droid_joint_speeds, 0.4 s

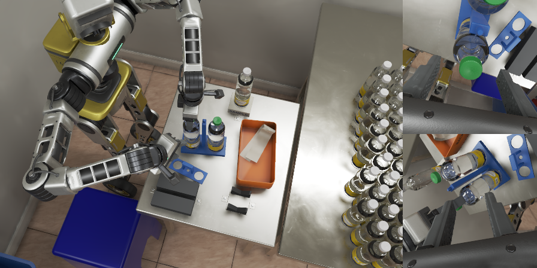R joints 115 71 -94 102 -54 76 51, 441 -242 307, 21 60 -78, -24 -74 -63, 40. L joints 125 -7 -116 72 -43 77 81, 416 -88 236, -6 -2 -100, 28 -96 0, 74. Torso joints 480. Base. Camera 678 -643 1393, -16 40 -90, 93 37 0

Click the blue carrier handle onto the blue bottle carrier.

[-0.01, -0.36, -0.12, -0.02, -0.35, 0.26, 0.08, 0.64, 0.32, 0.45, 0.12, 0.37, 0.07, 0.22, -0.01, 0.54, 0.000, 0.000, 0.000, 0.000]
